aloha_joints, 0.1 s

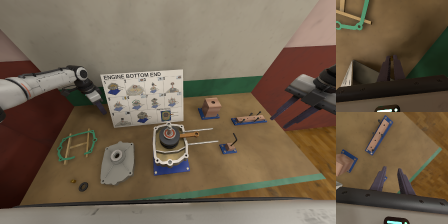R joints 103 83 -97 106 -87 95 -100, 387 -449 189, -1 0 -100, -84 -54 0, 36. L joints 83 38 -106 50 99 -71 -34, 588 381 24, 0 0 -100, 71 71 0, 10. Torso joints 387. Base. Camera 146 -2 551, 63 -1 -77, -2 -100 0
[1.453, 0.661, -1.847, 0.869, 1.726, -1.247, -0.587, 0.07, 1.789, 1.452, -1.693, 1.849, -1.515, 1.660, -1.749, 0.28, 0.387, 0.000, 0.000, 0.000]

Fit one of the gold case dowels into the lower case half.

[1.471, 0.672, -1.844, 0.889, 1.722, -1.263, -0.578, 0.00, 1.789, 1.453, -1.693, 1.849, -1.515, 1.660, -1.749, 0.28, 0.387, 0.000, 0.000, 0.000]
